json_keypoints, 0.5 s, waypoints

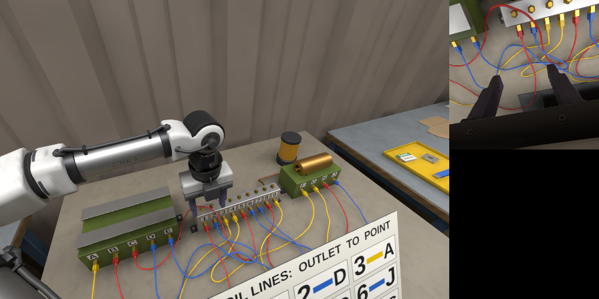R 563 -114 202, 0 0 -100, 0 -100 0, 63. Base. Camera 250 -32 629, 74 -30 -61, -37 -93 0
{"arm": {"points": [562.2, -113.9, 321.7, 562.8, -72.4, 201.7, 562.6, -155.2, 201.6]}, "base": [0.0, 0.0, 0.000]}

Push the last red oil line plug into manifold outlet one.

{"arm": {"points": [550.4, -113.8, 336.4, 550.7, -63.7, 216.4, 550.7, -164.1, 216.5]}, "base": [-0.1, 0.0, 0.000]}
